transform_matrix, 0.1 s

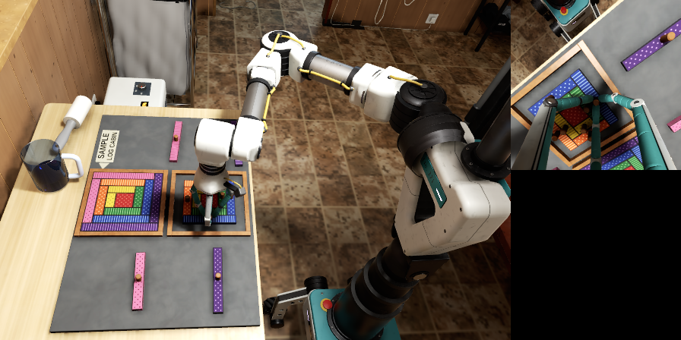R 508 -137 33, 1 2 -100, 92 40 1, 10, tips 0 -12 200, 10 6 200, -9 5 200. Base. Camera 530 456 953, -13 -63 -77, -99 7 11
matrix: -0.396 0.918 0.008 0.508 0.918 0.396 0.016 -0.137 0.012 0.014 -1.000 0.033; gripper: 0.010; thumb: 0.000 -0.012 0.200; index: 0.010 0.006 0.200; middle: -0.009 0.005 0.200
base: 0.000 0.000 0.000

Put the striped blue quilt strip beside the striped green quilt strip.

matrix: -0.396 0.918 0.007 0.508 0.918 0.396 0.016 -0.137 0.011 0.013 -1.000 0.039; gripper: 0.014; thumb: 0.000 -0.014 0.200; index: 0.012 0.007 0.200; middle: -0.011 0.006 0.200
